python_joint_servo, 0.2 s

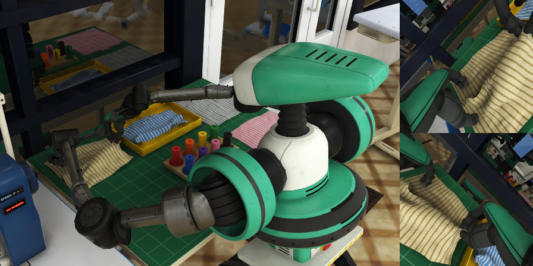R joints 95 0 -92 51 -119 57 -133, 682 82 861, 1 0 -100, 97 23 1, 0, tips 15 41 123, 23 54 125, 6 53 124, -10 43 56, -22 42 51. L joints 66 41 -50 72 55 -60 10, 683 262 824, 0 0 -100, -98 22 0, 64, tips 15 -7 124, 24 -86 126, 6 -86 125, -10 -40 66, -22 -39 60. Torso joints 198. Base. Camera -402 762 1764, 58 -58 -57, -69 -73 4
right.servo_j([1.663, -0.002, -1.605, 0.884, -2.081, 0.996, -2.328])
right.gripper.move(0.000)
right.move_thumb(0.015, 0.041, 0.123)
right.move_index(0.023, 0.054, 0.125)
right.move_middle(0.006, 0.053, 0.124)
right.move_ring(-0.010, 0.043, 0.056)
right.move_little(-0.022, 0.042, 0.051)
left.servo_j([1.161, 0.708, -0.870, 1.263, 0.966, -1.044, 0.167])
left.gripper.move(0.064)
left.move_thumb(0.015, -0.007, 0.124)
left.move_index(0.024, -0.086, 0.126)
left.move_middle(0.006, -0.086, 0.125)
left.move_ring(-0.010, -0.040, 0.066)
left.move_little(-0.022, -0.039, 0.060)
torso.move(0.198)
base.move(0.000, 0.000, 0.000)

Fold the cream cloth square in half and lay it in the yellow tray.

right.move_thumb(0.017, 0.059, 0.116)
right.move_index(0.021, 0.045, 0.122)
right.move_middle(0.006, 0.046, 0.121)
right.move_ring(-0.011, 0.042, 0.056)
left.servo_j([1.158, 0.705, -0.871, 1.257, 0.964, -1.038, 0.164])
left.move_thumb(0.015, -0.006, 0.124)
left.move_middle(0.006, -0.087, 0.125)
left.move_little(-0.021, -0.039, 0.060)
